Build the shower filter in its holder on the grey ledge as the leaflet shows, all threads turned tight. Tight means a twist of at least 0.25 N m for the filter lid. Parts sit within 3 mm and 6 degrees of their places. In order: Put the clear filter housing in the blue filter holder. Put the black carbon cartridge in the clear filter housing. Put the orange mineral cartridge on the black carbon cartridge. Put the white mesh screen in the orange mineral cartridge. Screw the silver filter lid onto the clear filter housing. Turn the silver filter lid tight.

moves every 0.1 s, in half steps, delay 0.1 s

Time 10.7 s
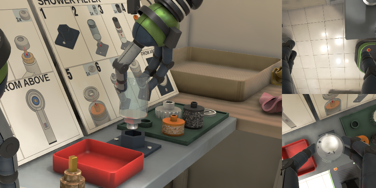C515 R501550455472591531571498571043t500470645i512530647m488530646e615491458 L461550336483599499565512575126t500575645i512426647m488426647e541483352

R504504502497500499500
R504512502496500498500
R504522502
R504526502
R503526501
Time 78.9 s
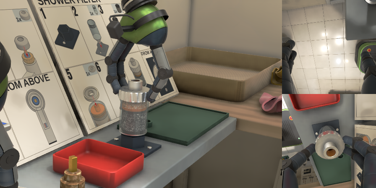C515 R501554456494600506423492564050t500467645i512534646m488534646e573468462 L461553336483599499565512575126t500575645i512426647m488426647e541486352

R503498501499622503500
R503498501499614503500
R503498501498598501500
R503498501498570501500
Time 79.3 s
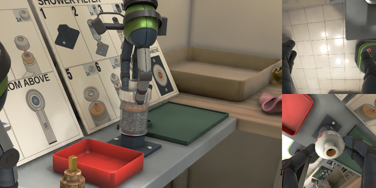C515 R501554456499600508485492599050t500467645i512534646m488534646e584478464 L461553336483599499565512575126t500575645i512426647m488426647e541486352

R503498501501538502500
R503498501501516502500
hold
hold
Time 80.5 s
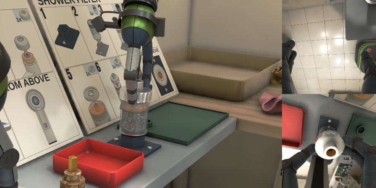C515 R501554456502600508519492598050t500467645i512534646m488534646e589481463 L461553336483599499565512575126t500575645i512426647m488426647e541486352

hold
hold
hold
hold
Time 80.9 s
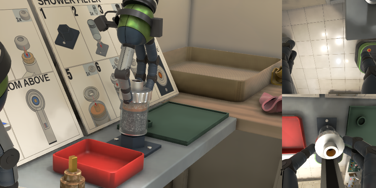C515 R501554456503600507540492591050t500467645i512534646m488534646e592483463 L461553336483599499565512575126t500575645i512426647m488426647e541486352

R504498502501514502500
R504498502501524502500
R504498502500522500500
R504498502500514500500
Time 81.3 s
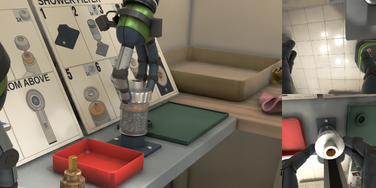C515 R501554456503600507547492588050t500467645i512534646m488534646e593484463 L461553336483599499565512575126t500575645i512426647m488426647e541486352

hold
hold
hold
R503498501500514500500
R503498501500524500500
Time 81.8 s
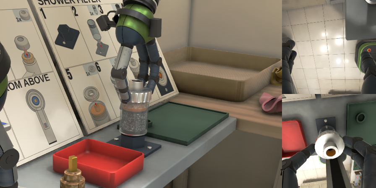C515 R501554456504600507549492587050t500467645i512534646m488534646e594484463 L461553336483599499565512575126t500575645i512426647m488426647e541486352

R503498501500524500500
hold
hold
hold
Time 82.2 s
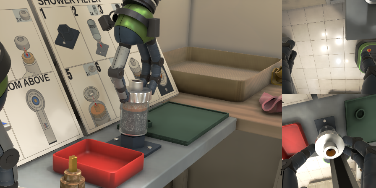C515 R501554456505600506558492581050t500467645i512534646m488534646e594485462 L461553336483599499565512575126t500575645i512426647m488426647e541486352

Rt500518496i500484497m500484497
Rt500506499i500494499m500495499
Rt500499500i500501500m500501500
Rt500498500i500502500m500502500
Rt500498500i500503500m500503500
Rt500497500i500504500m500504500
Rt500491500i500509500m500508500
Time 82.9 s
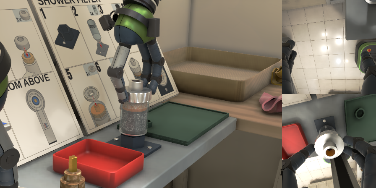C515 R501554456505600506559492581055t500463645i512536647m488536646e595485462 L461553336483599499565512575126t500575645i512426647m488426647e541486352

Ri500507500
Ri500504500
Rt500498501
R503494501
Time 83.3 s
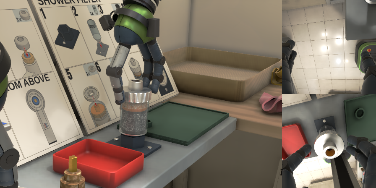C515 R501554456505600506559492580071t500455645i512544647m488543646e595485462 L461553336483599499565512575126t500575645i512426647m488426647e541486352

R503474501
R506448501
R516420502
R532406501
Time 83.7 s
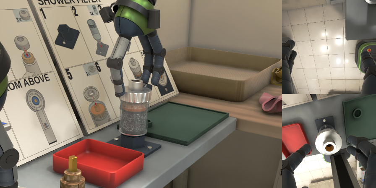C515 R501549456505600506559492580072t500455646i512544647m488543646e595485462 L461553336483599499565512575126t500575645i512426647m488426647e541486352

R553416504
R570438505
R572460504
R562472503
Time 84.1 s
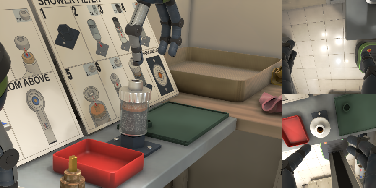C515 R510535456504600506559493580072t500455646i512544647m488543646e603489462 L461553336483599499565512575126t500575645i512426647m488426647e541486352

R540484503
R520492501
hold
hold
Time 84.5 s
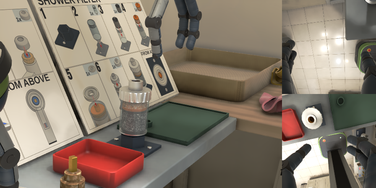C515 R516532456504600506559492580072t500455646i512544647m488543646e609491462 L461553336483599499565512575126t500575645i512426647m488426647e541486352

hold
hold
hold
hold
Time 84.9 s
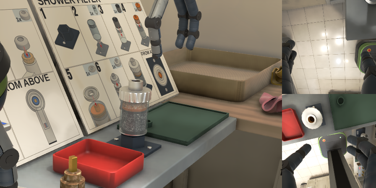C515 R516533456505600506559492580072t500455646i512544647m488543646e609491462 L461553336483599499565512575126t500575645i512426647m488426647e541486352

hold
hold
hold
hold
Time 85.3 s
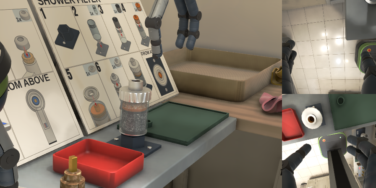C515 R516533456505600506559492580072t500455646i512544647m488543646e609491462 L461553336483599499565512575126t500575645i512426647m488426647e541486352

done
